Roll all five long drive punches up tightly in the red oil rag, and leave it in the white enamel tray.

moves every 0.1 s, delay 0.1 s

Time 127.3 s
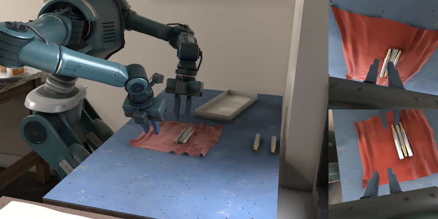C518 R491605520519585549593500464021e415534466 L512607548491596474593499464022e517554638

R505504505493500503500 L488502530491500504500
R503503503496500502500 L492501518494500503500
L497500508
hold
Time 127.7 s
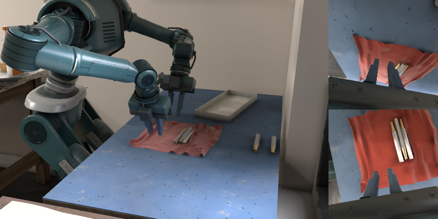C518 R493607523515590540593500464021e422536465 L507607561486591461594500465022e517561658

R500500500
hold
hold
R500506500 L500506500
R499512500 L500512500
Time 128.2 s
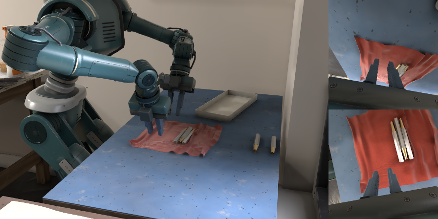C518 R493607523515590540593500464021e422536465 L507607562485591460593500464022e517561659

R499513500 L500514500
R499512500 L500512500
R500511500 L500511500
R501510500 L501511500
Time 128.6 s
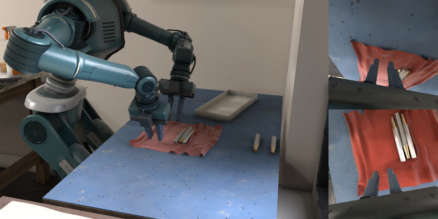C518 R493612523515590540593500464021e423537465 L507612561485591461593500464022e516563659

R503506499 L503507499
R505502497499499500478 L505502498500500500478
R507500497 L507500497e503494497
R507500497500500500500 L507500498e503494497
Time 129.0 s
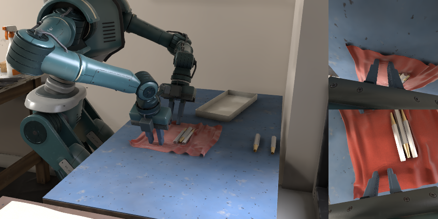C518 R494615522515591540594500465019e425538465 L508615561485591460593500464017e516565659

L504499498e501498498
L501500499
hold
hold
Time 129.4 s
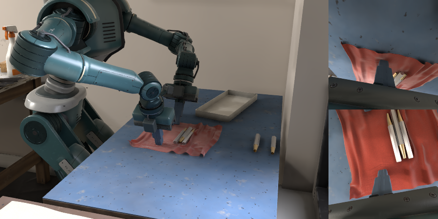C518 R496614522515590540594500465000e426538465 L510615560485591461593500464000e516563658

hold
hold
R497497501500500500524 L497497501500500500524
R494495502 L494494503
R493496503 L493495503
